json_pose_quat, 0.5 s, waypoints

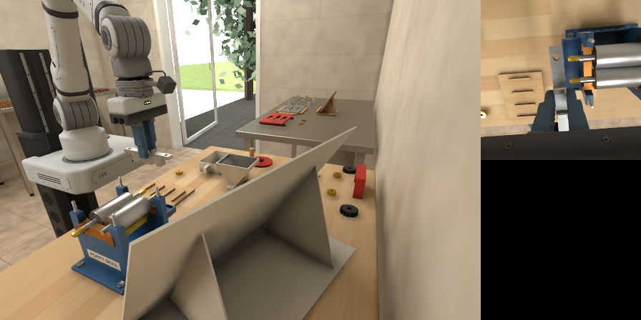R 533 -169 1049, 0 0 -100, -2 -100 0, 13. Base. Camera 935 -554 1245, -39 83 -39, 91 41 -2
{"arm": {"position": [0.533, -0.169, 1.049], "rotation": [0.002, -1.000, 0.008, -0.001], "gripper": 0.013}, "base": [0.000, 0.000, 0.000]}

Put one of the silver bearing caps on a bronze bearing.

{"arm": {"position": [0.541, -0.218, 1.018], "rotation": [0.003, -1.000, 0.014, 0.001], "gripper": 0.000}}
